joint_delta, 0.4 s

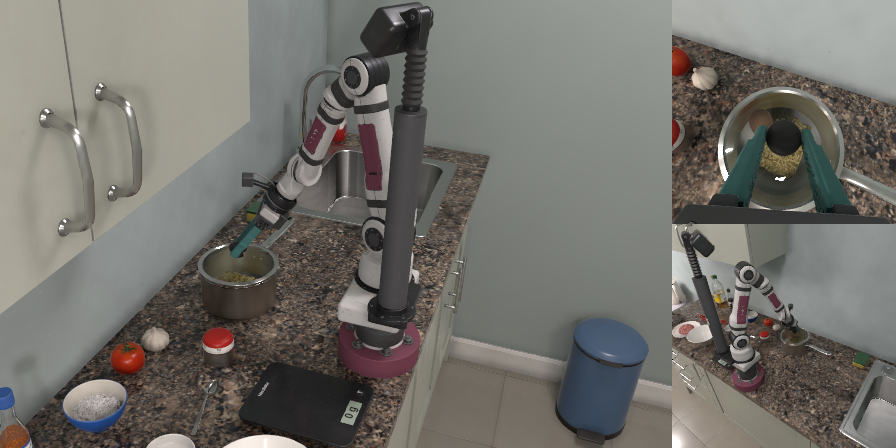R joints 25 10 144 92 26 40, 349 -64 144, 57 14 -81, 25 -97 0, 40. Camera -249 1157 949, 26 -84 -48, -95 -32 4

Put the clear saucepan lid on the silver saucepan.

R499507502522501477490
